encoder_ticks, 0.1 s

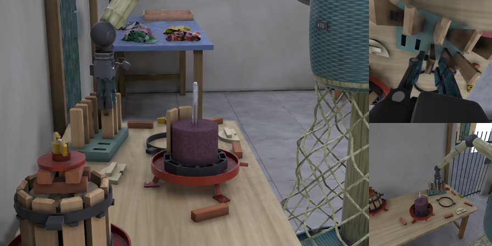R joints 117 23 18 82 -40 -43 54, 854 -312 887, 0 0 -100, -55 -83 0, 34. Torso joints 713. Base. Camera 1421 1436 1363, -42 -86 -29, -90 44 0
3379,2305,2257,2984,1589,1554,2660,34,713,0,0,2048

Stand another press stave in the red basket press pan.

3375,2303,2256,2984,1589,1560,2661,34,713,0,0,2048
